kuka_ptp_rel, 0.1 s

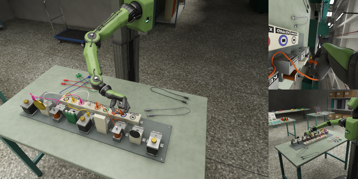R joints -20 77 59 31 11, 466 -689 143, 67 -54 -51, 67 73 10, 2, tips 19 34 106, 19 57 108, 7 45 62, -10 43 56. Torso joints 703. Base. Camera 871 -1071 796, -48 58 -66, 77 64 -1

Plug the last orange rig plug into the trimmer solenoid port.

PTP_REL {A1 1.33, A2 -1.09, A3 0.20, A4 -2.67, A5 -3.44}
GRIP(0.3)
SET_thumb({thumb_x 0.0, thumb_y 1.0, thumb_z -1.0})
SET_index({index_x 0.3, index_y -1.1, index_z -1.0})
